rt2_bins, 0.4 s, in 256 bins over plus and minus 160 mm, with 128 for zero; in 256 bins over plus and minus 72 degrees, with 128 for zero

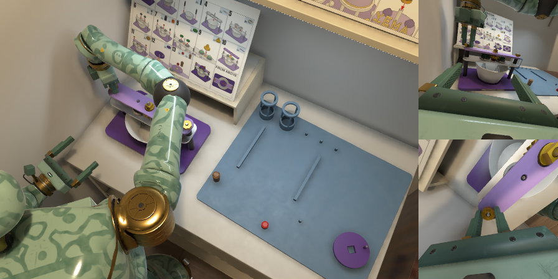R 579 -203 1005, 0 -1 -100, -99 -15 0, 27. L 391 -64 979, 48 -88 4, -88 -48 -1, 110. Base. Camera -190 -333 2025, 43 -9 -90, -29 -96 -4

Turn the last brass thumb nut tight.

0 128 128 128 129 128 48 253 128 128 128 128 128 128 0 128 128 128
